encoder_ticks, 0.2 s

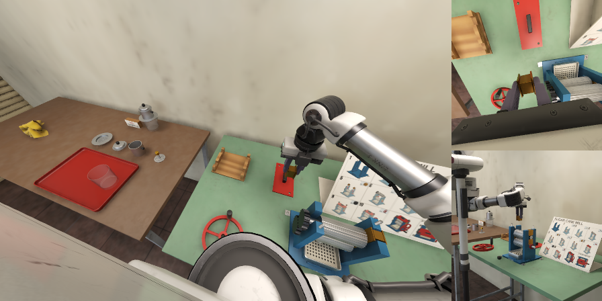R joints 78 97 -74 126 -75 98 -133, 601 -91 253, 1 0 -100, 6 -100 0, 29. Torso joints 680. Base. Camera 245 25 671, 64 22 -73, 32 -95 0
2938,3155,1205,3485,1196,3162,533,29,680,0,0,2048

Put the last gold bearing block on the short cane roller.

3083,3176,1235,3548,1242,3157,480,0,679,0,0,2048
